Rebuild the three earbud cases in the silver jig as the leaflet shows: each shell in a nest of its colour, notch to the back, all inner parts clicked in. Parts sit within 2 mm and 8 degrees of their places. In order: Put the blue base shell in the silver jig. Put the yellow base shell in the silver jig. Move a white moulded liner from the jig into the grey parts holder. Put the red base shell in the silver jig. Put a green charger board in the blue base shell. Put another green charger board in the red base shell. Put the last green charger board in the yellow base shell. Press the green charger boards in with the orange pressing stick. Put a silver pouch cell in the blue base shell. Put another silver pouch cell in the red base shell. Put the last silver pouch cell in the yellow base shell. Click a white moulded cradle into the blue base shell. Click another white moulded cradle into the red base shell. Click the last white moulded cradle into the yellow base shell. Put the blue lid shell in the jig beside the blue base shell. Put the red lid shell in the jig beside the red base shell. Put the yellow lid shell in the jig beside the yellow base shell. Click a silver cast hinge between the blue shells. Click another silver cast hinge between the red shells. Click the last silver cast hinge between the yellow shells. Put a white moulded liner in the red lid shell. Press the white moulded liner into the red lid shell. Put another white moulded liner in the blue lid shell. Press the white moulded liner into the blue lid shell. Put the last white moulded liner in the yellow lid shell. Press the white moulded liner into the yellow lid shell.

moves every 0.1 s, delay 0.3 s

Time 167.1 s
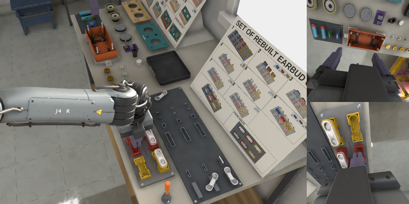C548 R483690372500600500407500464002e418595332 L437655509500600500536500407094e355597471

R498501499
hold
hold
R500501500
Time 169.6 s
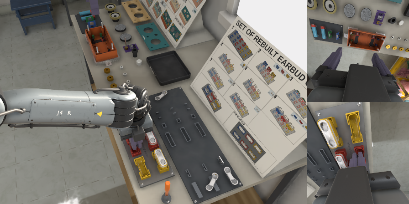C548 R483693372500600500407500464013e419595331 L437655509500600500536500407094e355597471

hold
R506487499
R515475497e500505508
R530476493
R544483490
R551491489
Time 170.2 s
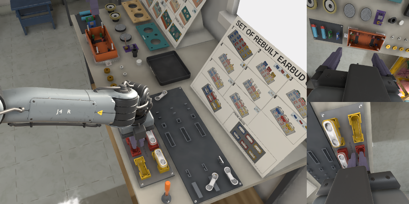C548 R485689372500600500407500464012e418595332 L437655509500600500536500407094e355597471

R553498489
R554500488
R554499488e550499504
R553499488
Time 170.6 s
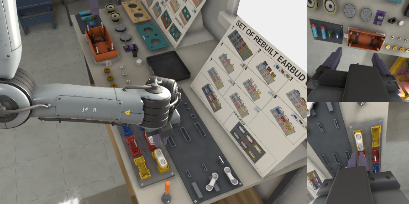C548 R504683368500600500407500464012e428601341 L437655509500600500536500407094e355597471

R553500488
R550501489
R545503490
R533507493
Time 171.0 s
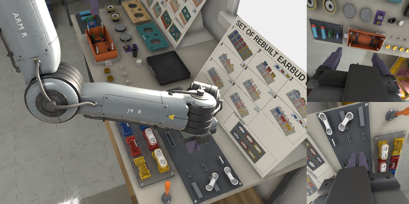C548 R528683363500600500407500464012e450601344 L437655509500600500536500407094e355596471

R521511495
R511515497
R505515498
R502509499
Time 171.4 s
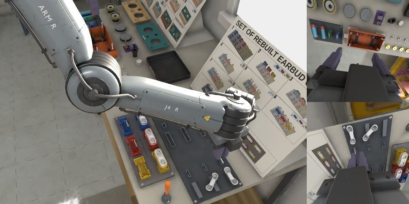C548 R546685359500600500407500464012e469596346 L437655509500600500536500407094e355597471

hold
hold
hold
hold
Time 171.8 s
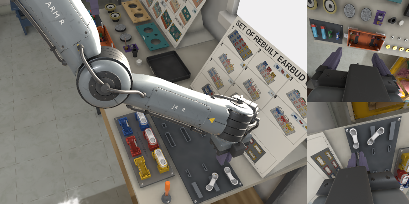C548 R548690358500600500407500464012e474594347 L437655509500600500536500407094e355597471

R499500501
hold
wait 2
R500505500
R500510500
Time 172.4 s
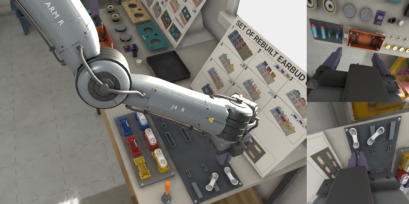C548 R548690359500600500407500464012e474594347 L437655509500600500536500407094e355597471

R500510500
R500508500
R500505500
hold
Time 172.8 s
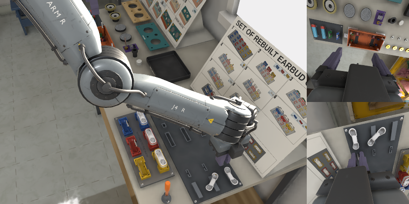C548 R548693359500600500407500464012e474594347 L437655509500600500536500407094e355597471

hold
R500500500500500500488
hold
hold
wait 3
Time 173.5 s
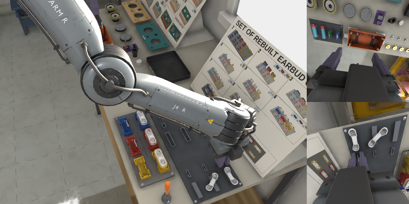C548 R548695359500600500407500464012e475594348 L437655509500600500536500407094e355597471

hold
hold
R497489500
R492478500
R478476498e472509487
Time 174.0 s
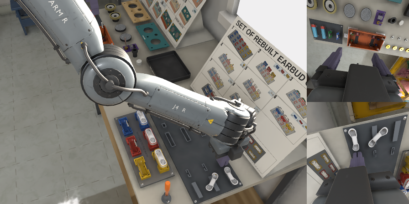C548 R548695359500600500407500464002e475594348 L437655509500600500536500407094e355597471

R464480497e463511486
R455488495
R451496495
R450500496
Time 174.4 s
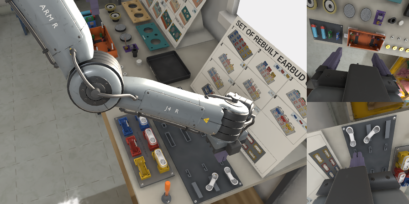C548 R543687359501600500407501464002e468596344 L437655509500600500536500407094e355597470

R450501496
R450501496
R451501496e455494487
R454502496e459490486
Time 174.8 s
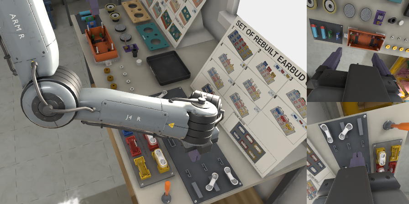C548 R523684356500600500407500464002e448600340 L437655509500600500536500407094e355597471

R459503497e463489488
R469506498
R479509499
R488511499
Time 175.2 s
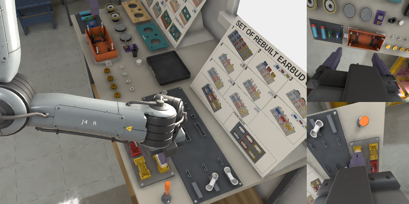C548 R501684354500600500407500464002e428598334 L437655509500600500536500407094e355597470

R493512499
R497508500
hold
hold
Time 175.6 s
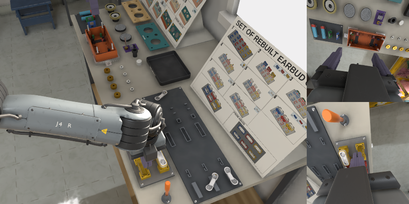C548 R491688354500600500407500464002e419595331 L437655509500600500536500407094e355597470

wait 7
R501502500
R501504500
R501503500
R501503500
